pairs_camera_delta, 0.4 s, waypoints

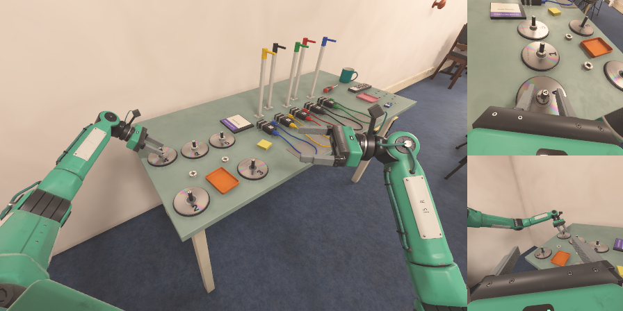R 183 -33 534, -98 -8 20, 20 -65 74, 110. L -310 -30 863, 74 42 52, 17 63 -76, 46. Camera 585, 0 -76 -65

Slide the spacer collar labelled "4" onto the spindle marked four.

R: position x=+0 y=+0 z=+0 rotation rx=+0.1 ry=+0.0 rz=+0.0 | L: position x=+2 y=-43 z=-57 rotation rx=+0.4 ry=+0.4 rz=+0.5 grip=+18
